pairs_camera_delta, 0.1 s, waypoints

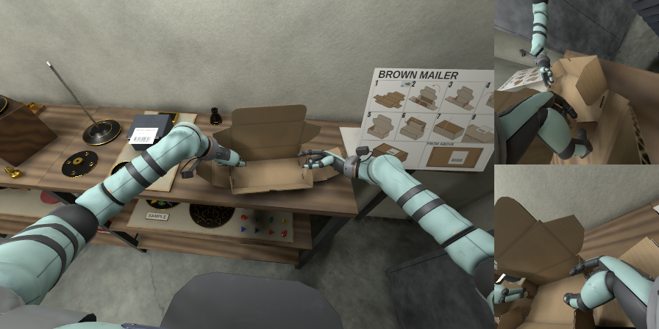R 175 -4 644, -97 23 10, -3 -52 85, 14, tips 13 27 104, 26 70 107, 6 37 58. L -48 2 675, 4 23 97, -100 -7 6, 14, tips 14 -21 90, 14 -57 92, 5 -37 60. Base. Head 6 50. Camera 578, -1 -59 -80

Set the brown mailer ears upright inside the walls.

R: position x=+0 y=+2 z=+2 rotation rx=-0.5 ry=+0.0 rz=+0.1 grip=+2 thumb thumb_x=+0 thumb_y=+0 thumb_z=+0 index index_x=+0 index_y=+5 index_z=+0 middle middle_x=+0 middle_y=+0 middle_z=+0 | L: position x=+0 y=+0 z=+1 rotation rx=+0.1 ry=+0.0 rz=+0.0 grip=+1 thumb thumb_x=+0 thumb_y=+0 thumb_z=+0 index index_x=+0 index_y=+0 index_z=+0 middle middle_x=+0 middle_y=+1 middle_z=+2 | base forward=+0 left=-1 turn_left=+0.0 | head pan=-0.3 tilt=-0.1
